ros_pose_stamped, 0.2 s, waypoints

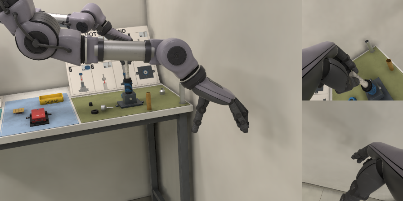R 601 -163 114, 0 0 -100, 100 0 0, 96, tips 15 -12 123, 26 105 124, 5 106 125, -16 106 122, -40 102 103. L 366 425 178, 7 -4 -100, -97 -25 -6, 8, tips 14 -34 124, 21 -58 125, 5 -56 126, -12 -43 55, -28 -40 51. Base. Camera 412 -1050 477, 3 95 -30, 100 -5 -7
right_pose: {position: {x: 0.6009, y: -0.1634, z: 0.1135}, orientation: {x: -0.707, y: -0.707, z: 0.000, w: 0.000}}
right_gripper: {position: 0.0960}
right_thumb: {thumb_x: 0.0150, thumb_y: -0.0120, thumb_z: 0.1231}
right_index: {index_x: 0.0259, index_y: 0.1054, index_z: 0.1244}
right_middle: {middle_x: 0.0050, middle_y: 0.1063, middle_z: 0.1253}
right_ring: {ring_x: -0.0161, ring_y: 0.1062, ring_z: 0.1217}
right_little: {little_x: -0.0397, little_y: 0.1020, little_z: 0.1032}
left_pose: {position: {x: 0.3660, y: 0.4252, z: 0.1783}, orientation: {x: -0.791, y: 0.610, z: -0.041, w: 0.004}}
left_gripper: {position: 0.0075}
left_thumb: {thumb_x: 0.0139, thumb_y: -0.0344, thumb_z: 0.1240}
left_index: {index_x: 0.0214, index_y: -0.0577, index_z: 0.1255}
left_middle: {middle_x: 0.0050, middle_y: -0.0563, middle_z: 0.1255}
left_ring: {ring_x: -0.0118, ring_y: -0.0428, ring_z: 0.0555}
left_little: {little_x: -0.0277, little_y: -0.0398, little_z: 0.0509}
base: {forward: 0.0000, left: 0.0000, turn_left: 0.000}

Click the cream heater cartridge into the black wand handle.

right_pose: {position: {x: 0.6010, y: -0.1636, z: 0.1134}, orientation: {x: -0.707, y: -0.707, z: 0.000, w: 0.000}}
left_pose: {position: {x: 0.3657, y: 0.4252, z: 0.1779}, orientation: {x: -0.791, y: 0.610, z: -0.041, w: 0.003}}
left_gripper: {position: 0.0091}
left_thumb: {thumb_x: 0.0139, thumb_y: -0.0336, thumb_z: 0.1229}
left_index: {index_x: 0.0214, index_y: -0.0586, index_z: 0.1255}
left_middle: {middle_x: 0.0050, middle_y: -0.0581, middle_z: 0.1256}
left_ring: {ring_x: -0.0116, ring_y: -0.0424, ring_z: 0.0559}
left_little: {little_x: -0.0275, little_y: -0.0399, little_z: 0.0509}
